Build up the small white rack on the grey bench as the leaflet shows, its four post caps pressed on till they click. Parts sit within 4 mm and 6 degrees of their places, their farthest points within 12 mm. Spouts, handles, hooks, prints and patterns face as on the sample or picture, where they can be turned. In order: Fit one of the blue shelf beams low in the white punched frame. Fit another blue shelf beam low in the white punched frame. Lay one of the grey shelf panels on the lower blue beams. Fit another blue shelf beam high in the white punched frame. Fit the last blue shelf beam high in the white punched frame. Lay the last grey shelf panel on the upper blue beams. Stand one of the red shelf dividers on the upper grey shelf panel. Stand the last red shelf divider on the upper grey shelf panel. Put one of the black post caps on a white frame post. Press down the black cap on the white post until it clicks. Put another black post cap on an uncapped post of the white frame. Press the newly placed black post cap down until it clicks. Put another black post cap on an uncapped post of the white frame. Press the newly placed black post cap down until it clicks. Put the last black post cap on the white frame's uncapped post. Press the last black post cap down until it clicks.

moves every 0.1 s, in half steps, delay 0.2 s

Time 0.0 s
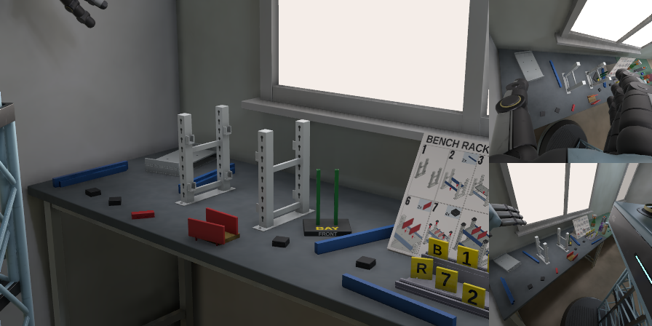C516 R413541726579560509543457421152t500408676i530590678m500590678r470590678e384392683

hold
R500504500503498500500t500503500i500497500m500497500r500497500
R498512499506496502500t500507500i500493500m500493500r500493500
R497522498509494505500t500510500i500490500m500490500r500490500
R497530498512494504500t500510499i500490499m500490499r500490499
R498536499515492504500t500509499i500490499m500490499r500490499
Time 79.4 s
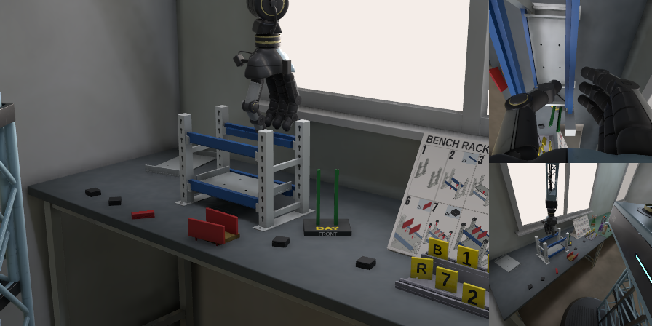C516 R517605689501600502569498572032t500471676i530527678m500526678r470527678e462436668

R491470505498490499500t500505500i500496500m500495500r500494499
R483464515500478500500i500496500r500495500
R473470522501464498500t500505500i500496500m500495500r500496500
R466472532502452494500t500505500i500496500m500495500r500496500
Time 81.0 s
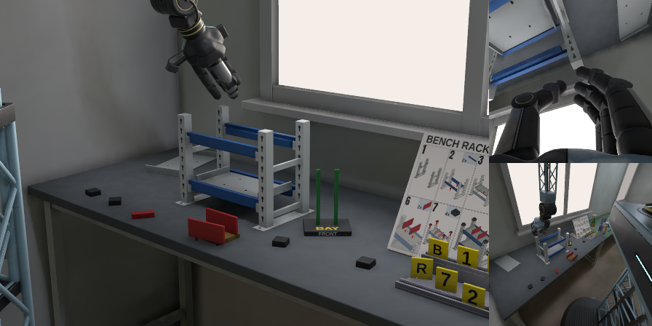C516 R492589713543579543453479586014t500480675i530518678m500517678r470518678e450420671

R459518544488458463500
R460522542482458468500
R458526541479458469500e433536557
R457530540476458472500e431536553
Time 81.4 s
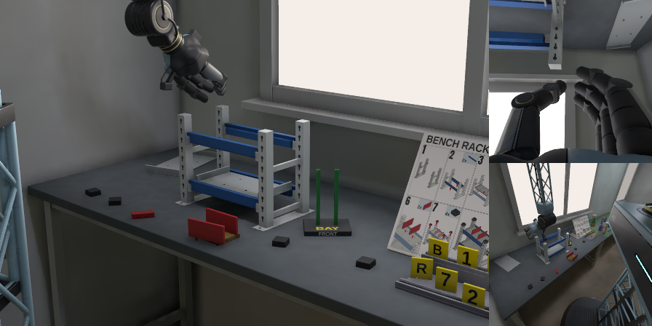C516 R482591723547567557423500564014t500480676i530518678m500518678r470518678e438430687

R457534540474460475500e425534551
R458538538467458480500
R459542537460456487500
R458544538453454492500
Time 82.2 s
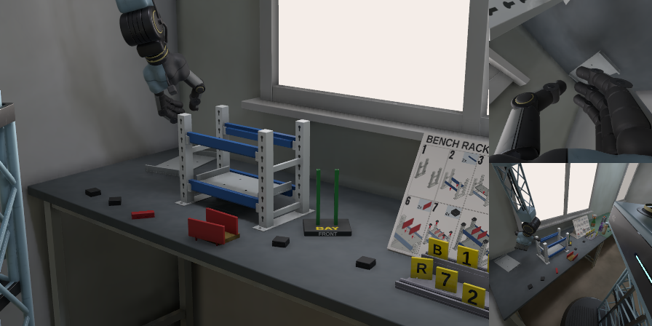C516 R464607740529583547408538490014t500480676i530518678m500518678r470518678e411439704

R466538534460454507500
R463540538462450506500
R463544538470446502500e599558463
R463550538482446501500e561572484
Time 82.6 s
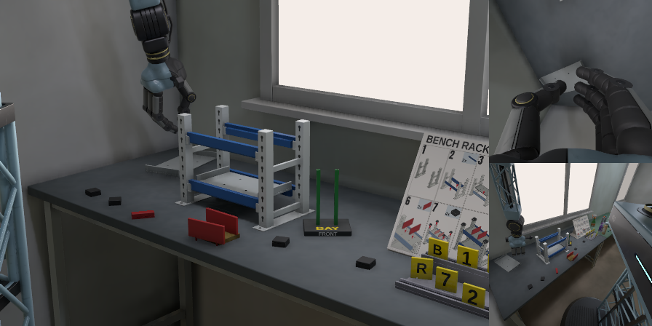C516 R455617747514596524418525449014t500480676i530518678m500518678r470518678e423441700

R463560532490454500500e531576499
R473566522496466499500e508572509
R484560511500480500500
R492548504
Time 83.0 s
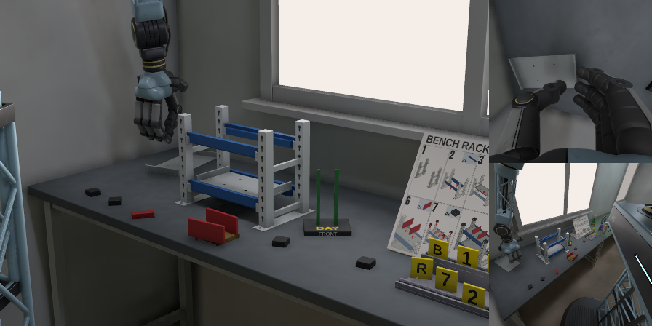C516 R447628754508599511444514418014t500480676i530518678m500518678r470518678e437456696

R497526500501498498500
hold
R500500500
hold
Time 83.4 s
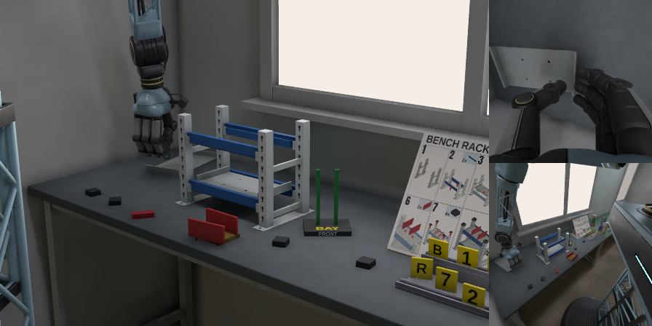C516 R445638756507599511452513413014t500480676i530518678m500518678r470518678e436466697

hold
hold
R498514499
R498528496500500503500
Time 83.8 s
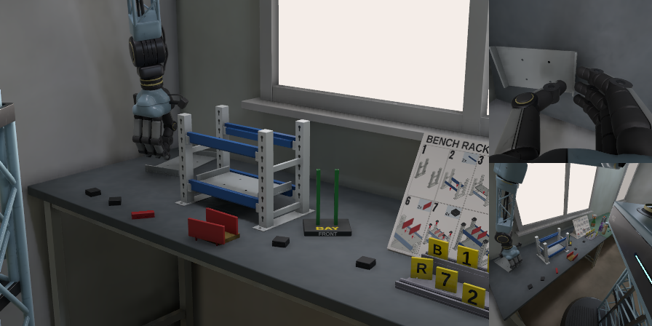C516 R445638756507599512452514413014t500480676i530518678m500518678r470518678e436466698

R498532496
R500528497
R498528499
R500528500t500501500i500498500m500499500r500498500
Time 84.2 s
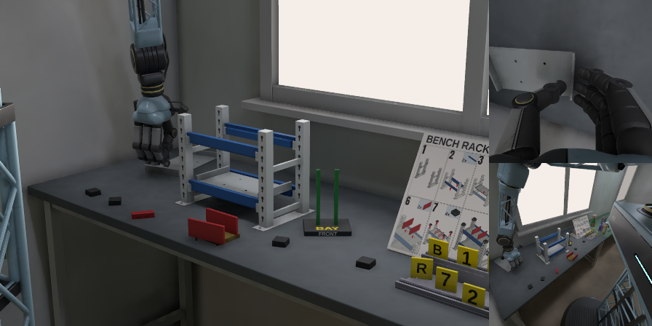C516 R445644755506599511452513413014t500480676i530518678m500518678r470518678e437470697

R501526498t500504500i500494500m500496500r500494500
R500522500
Rt500504500i500494499m500495500r500494499
R498504499t500504500i500494499m500495500r500494499
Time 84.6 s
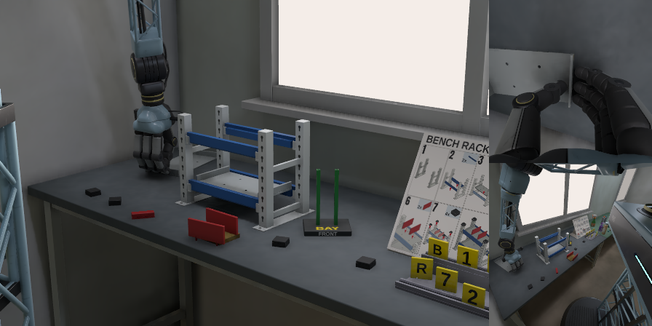C516 R445650755506599512452513413010t500482676i530515679m500516678r470515678e437476698

Rt500504500i500495500m500495500r500495500
Rt500499500i500501500m500495500r500501500
Rt500504498i500498499m500498499r500498499
Rt500515494i500493497m500494497r500492497
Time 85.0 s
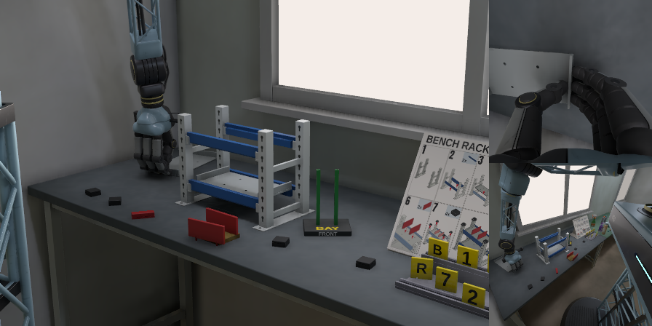C516 R445650755506599512452513413003t500485676i530510678m500511678r470510679e436477698

R500492500t500524488i500487495m500490495r500487495
R500482500t500526486i500486494m500487494r500486494
R500472500i500486494r500486494
R500468500t500525487m500487494
R502466501i500486494
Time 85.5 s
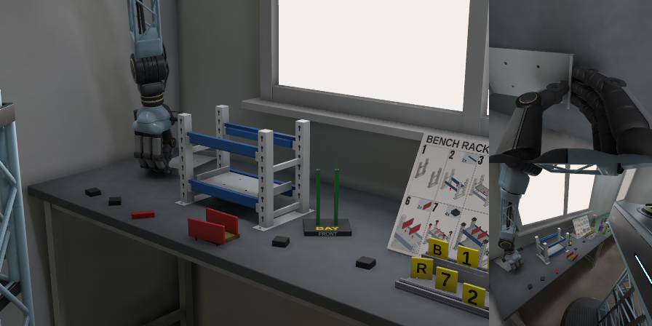C516 R445649755506599512452513413000t500487675i530509678m500510678r470509678e436476698

R500468500
R500472500
R500478500
R500488500
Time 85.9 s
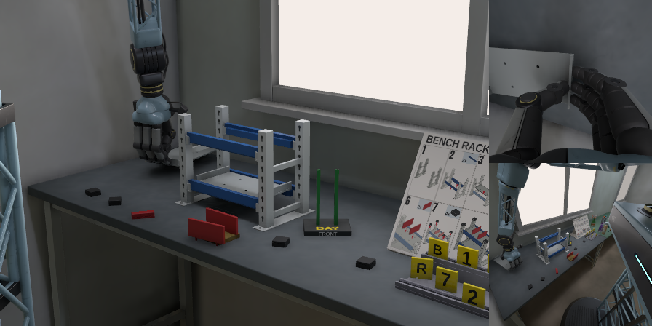C516 R445642755506599512452513413000t500487675i530509678m500509677r470509678e437469697

R502494501
hold
R500498500501500498500
hold
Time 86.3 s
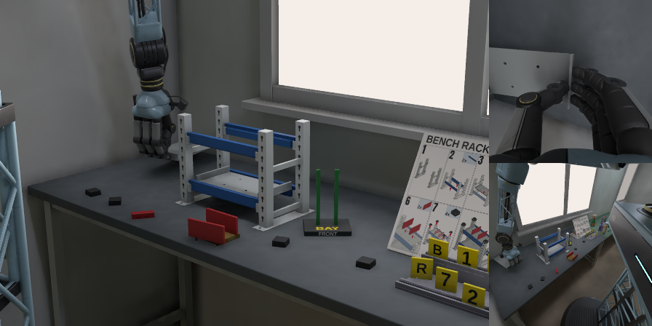C516 R445639755506599511452513413000t500487675i530509678m500509677r470509678e437466697

hold
R500482497500502500500
R499462494502506501500
R499444484502516501500
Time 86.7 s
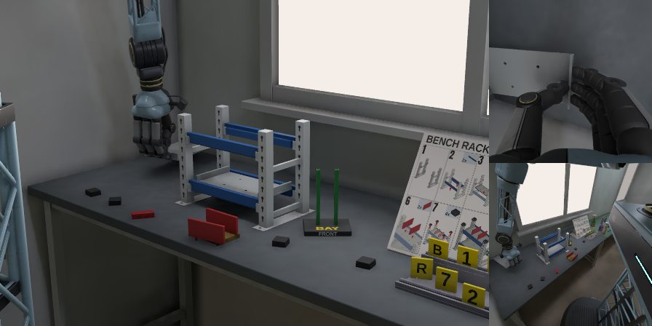C516 R445639755507599512452513413000t500487675i530509678m500509677r470509678e437466697

R499434469502530501500
R497424458502542504500
R498416450501552506500
R506402449501556506500
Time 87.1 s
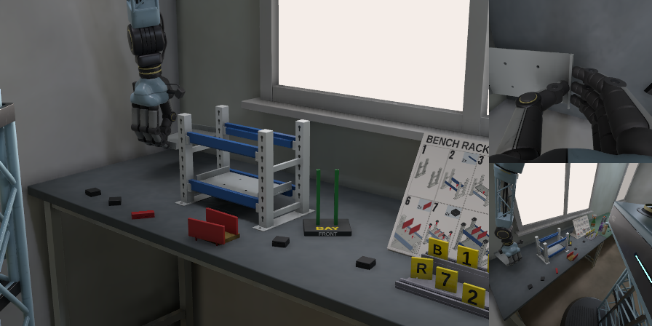C516 R445628751507599512441514420000t500487675i530509678m500509677r470509678e434454697

R511392453501558506500
R523386457499558504500
R537390462498558503500
R552404465498558503500
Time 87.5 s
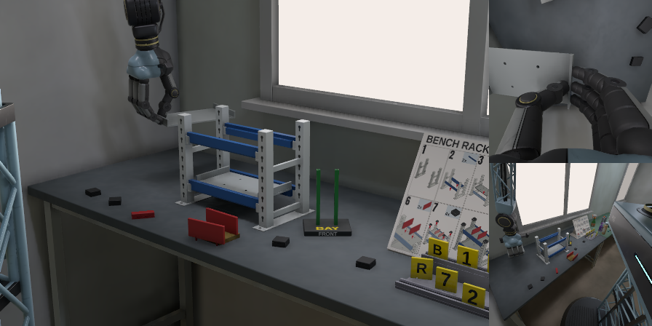C516 R446608741508599511414512451000t500487675i530509678m500509677r470509678e430432692

R562424459499560504500e510440455
R569450447500560503500e512458464
R570474435499558502500
R573496425499558502500
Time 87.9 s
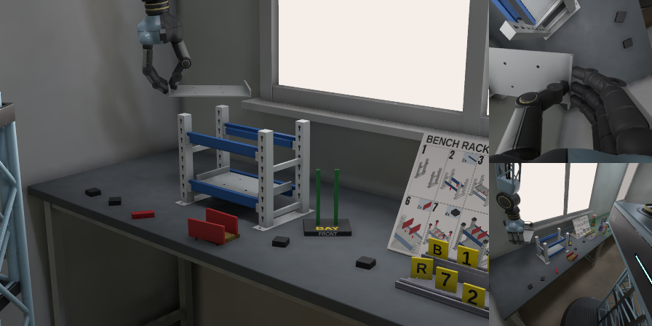C516 R456587732509599507401509492000t500487675i530509678m500509677r470509678e431414682

R570510423500558500500
R568520421501558498500
R562526426501554498500
R551536441500544500500
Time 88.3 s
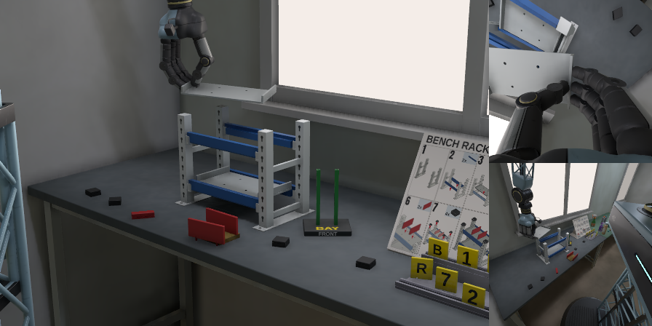C516 R471585717510600503407508536000t500487675i530509678m500509677r470509678e437411676

R538544454500534500500
R522544474501522498500
R509536489500510497500
R501520496
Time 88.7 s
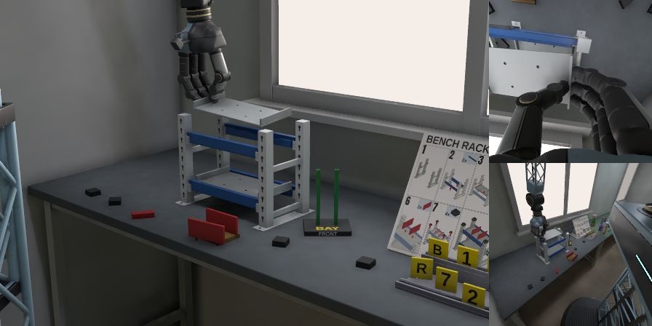C516 R482593704510600500425507565000t500487675i530509678m500509677r470509678e444416674

hold
R500498500500500500500
hold
hold
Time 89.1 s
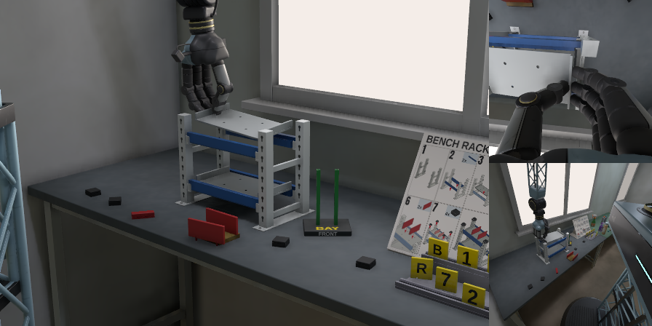C516 R484598702511599500428508569000t500487675i530509678m500509677r470509678e446421676

hold
hold
R500506497498500499500
R498514496497500500500
R497520498
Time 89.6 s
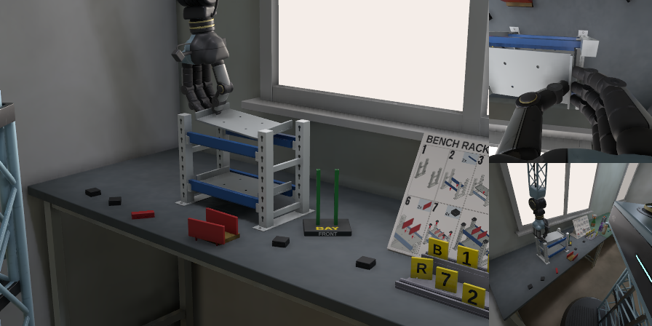C516 R484598702510599500428507569000t500487675i530509678m500509677r470509678e446421675

R498518499r500485493
R498512496
R496506495
R497506498496500502500
